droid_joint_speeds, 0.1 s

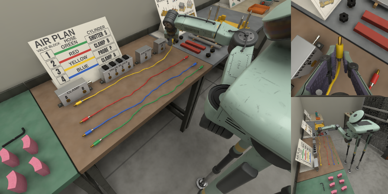R joints 76 109 -88 89 74 -83 73, 771 -389 82, 28 -51 -81, -84 -54 4, 13. Torso joints 585. Base. Camera 167 397 608, 51 -44 -74, -68 -74 -2

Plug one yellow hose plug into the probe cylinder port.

[0.00, -0.13, 0.08, 0.25, -0.47, -0.18, -0.41, 1.00, 0.005, 0.000, 0.000, 0.00]
